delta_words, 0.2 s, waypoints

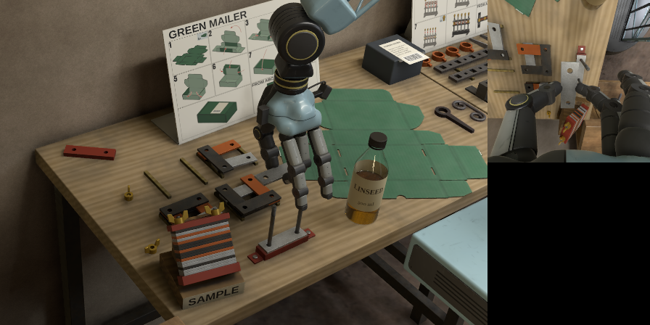R 141 866 1150, 2 100 -1, 60 -2 -80, 23, tips 0 -24 175, 30 96 175, 0 22 177, -30 96 175. Base. Camera 1030, 5 60 80, 100 -8 0

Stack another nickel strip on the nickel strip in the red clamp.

R right 18 down 10 near 33 tipnear 1 close 15t500527488i500498501m500459478r500498501 B500500500
